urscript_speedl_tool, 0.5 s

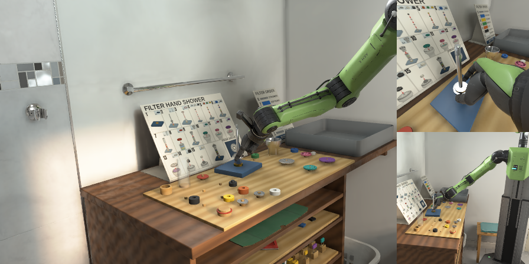R 128 361 1241, -53 83 20, 36 1 93, 21, tips 15 22 124, 16 72 125, 7 45 63, -10 42 56. Base. Camera 427, -1 21 98, 100 6 0

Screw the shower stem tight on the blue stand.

speedl(in_tool([0.002, -0.003, 0.000, -0.60, -0.31, 1.09]), a=5)
rq_move(239)
set_thumb([0.000, 0.000, 0.000])
set_index([0.000, 0.000, 0.000])
set_middle([0.000, 0.000, 0.000])
set_ring([0.000, 0.000, 0.000])
set_base([0.000, 0.000, -0.002])
